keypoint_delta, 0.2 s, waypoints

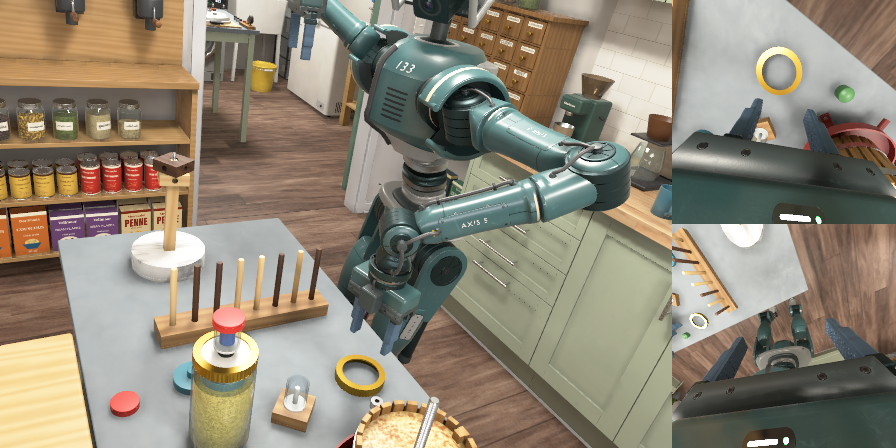R -46 226 1247, 0 100 0, -29 0 96, 110. L 156 588 740, -2 100 3, 73 4 -68, 58. Base. Camera 1518, 7 46 89, 99 -16 0

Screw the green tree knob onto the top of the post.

R500500500 L542515474509499506498501492 B500500500
